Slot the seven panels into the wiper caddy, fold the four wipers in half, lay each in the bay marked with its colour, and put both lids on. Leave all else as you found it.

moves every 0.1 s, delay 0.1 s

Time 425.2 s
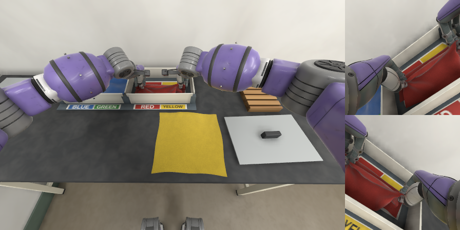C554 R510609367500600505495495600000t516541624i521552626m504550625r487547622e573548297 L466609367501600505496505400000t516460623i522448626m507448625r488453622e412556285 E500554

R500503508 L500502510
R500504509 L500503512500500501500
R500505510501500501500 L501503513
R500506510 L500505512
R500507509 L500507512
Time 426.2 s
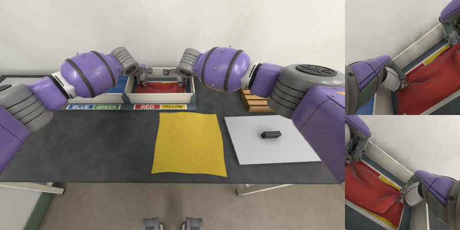C554 R510614375499600505495495600000t516541624i521552626m504550625r487547622e567551298 L466614377500600505496505400000t516460623i522448626m507448625r488453622e420557289 E500554

R500501500
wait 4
L500501500
R500501500
L500502501
R500502499 L500501499
R500501497 L500501495
R500501494 L499501492
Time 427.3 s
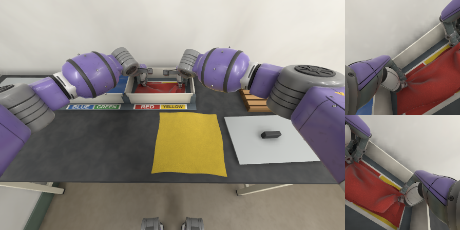C554 R510614375499600505495495600000t516541624i521552626m504550625r487547622e567551298 L466614377500600505496505400000t516460623i522448626m507448625r488453622e421557290 E500554

R500501494 L500502491
R500501494 L500502490
R501501494 L500501490
R500501493 L500501491
R500501493 L500502491
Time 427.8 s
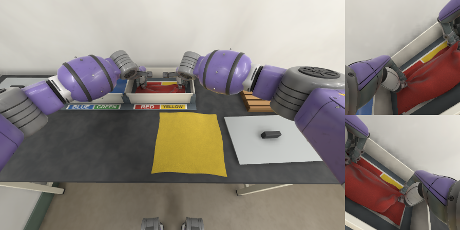C554 R510615372499600505495495600000t516541624i521552626m504550625r487547622e569552297 L466615373500600505496505400000t516460623i522448626m507448625r488453622e417558287 E500554

R500502495 L499502493
hold
hold
R500501500
hold
R500501501t504530484i497479490m501493496r500502500 L501502501499500500500t503469484i498520490m498509495r500498500
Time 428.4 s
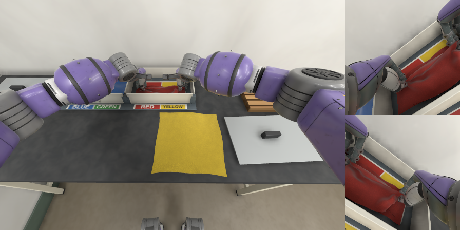C554 R510615370499600505495495600000t516541624i521552626m504550625r487547622e570552297 L466615370500600505496505400000t516460623i522448626m507448625r488453622e415559286 E500554

R500501502t502514494i499493496m500502499r500508500 L501502502t501486494i499506496m498500498r499492500
R500501503t500493499i499509499m500513500r499520502 L500501503t499506500i500488500m498488500r500484500
R500501504t499485501i499515499m500513500r500515500 L500501503t499514501i500487499m499487500r500481501
R500501504t500482502i499515499m500515501r501508499 L500500504t499517502i500486500m499486501r501488500
R500500503t500489501i500509500m500508501r501505499 L500500504t500511501i500492500m500493501
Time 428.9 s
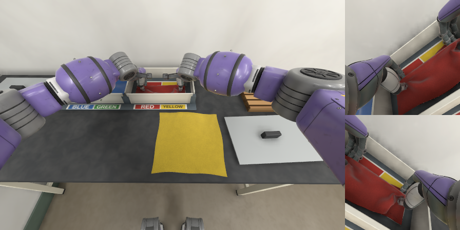C554 R510615371500600505495495600015t515532624i521563625m504562624r487564622e570552297 L466615371500600504496504400016t515467624i521437625m504437625r487435622e416558287 E500554

R500500503t500494501i500502501m500503501 L500500503t500506500i500497500r500499499
R500500504 L500500503t500503500i500501500m500501500
R500501504i500499500 L500501504i500501500m500501500
R500501503 L500501504
R500502502t500501500
